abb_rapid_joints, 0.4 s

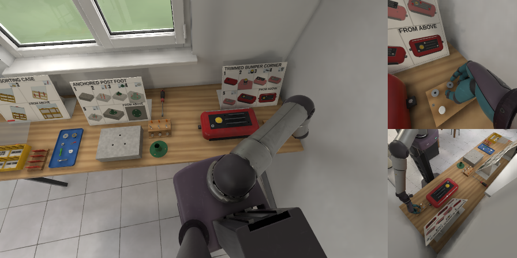R joints 64 92 -19 57 -70 -45 96, 370 -550 36, 46 28 -84, 52 -85 0, 16, tips 15 25 124, 15 68 125, 6 44 74, -10 40 66, -22 39 59. Torso joints 849. Base. Camera 3 132 956, 45 -13 -88, -28 -96 0
MoveAbsJ [64.3,92.5,-18.6,56.9,-70.3,-45.3,95.8], vmax, fine, tool0;
g_MoveTo 15.7;
Set_thumb [14.7,25.3,124.1];
Set_index [15.4,68.4,125.4];
Set_middle [6.5,43.5,73.9];
Set_ring [-9.7,39.9,65.9];
Set_little [-21.6,39.4,59.4];
Set_torso [849.2];
Set_base [0.0,0.0,0.0];

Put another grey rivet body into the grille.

MoveAbsJ [64.2,92.4,-18.6,57.0,-70.2,-45.3,95.8], vmax, fine, tool0;
g_MoveTo 5.2;
Set_thumb [14.8,31.9,124.1];
Set_index [15.4,60.1,125.5];
Set_middle [6.4,43.6,73.5];
Set_ring [-9.8,39.8,65.9];
Set_little [-21.3,39.5,58.9];
